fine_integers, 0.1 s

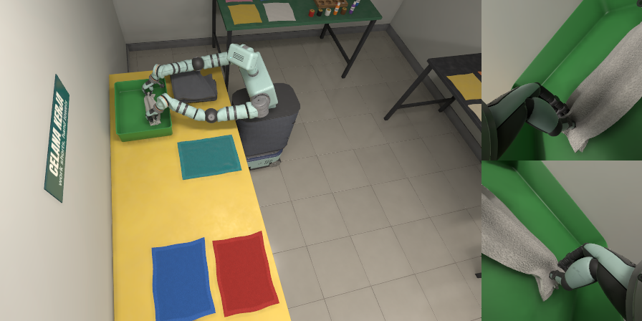R 800 -134 34, 0 0 -100, 100 -1 0, 1, tips 20 35 103, 17 51 106, 5 46 105. L 802 86 34, 0 0 -100, -100 1 0, 6, tips 13 -22 105, 18 -41 105, 3 -40 106. Base. Camera 674 1283 1532, -20 -46 -87, -96 26 9
80027,-13423,3427,22264,22125,29,89,2003,3460,10273,1748,5060,10589,451,4557,10472,80153,8608,3394,-22105,22298,-77,602,1336,-2159,10468,1826,-4061,10500,341,-3981,10567,0,0,0

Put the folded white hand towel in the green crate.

79950,-13471,2909,22292,22091,-3,0,1928,6938,7928,1583,1993,8869,446,3287,9694,79980,8697,2822,-22108,22279,-154,6,1952,-6832,7769,1319,-1141,8545,503,-2389,9536,0,-14,-1
